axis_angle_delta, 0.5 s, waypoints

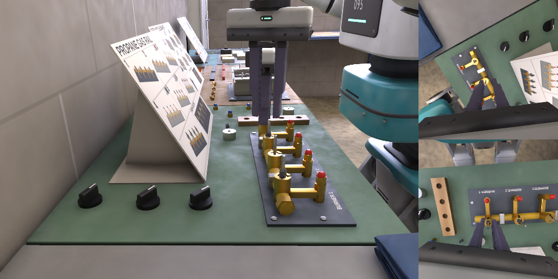R 339 3 67, 0 0 -100, 21 98 0, 21. L 360 200 147, 0 0 -100, 95 -31 0, 25. Base. Camera 431 757 316, 5 -93 -37, -100 -4 -3

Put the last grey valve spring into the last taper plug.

right position: 0.3 -2.7 4.9; rotation: -0.03 -0.07 1.00 1.4
left position: 1.5 -6.3 -2.1; rotation: 0.18 -0.25 0.95 0.8
base: 0.0 0.0 0.0
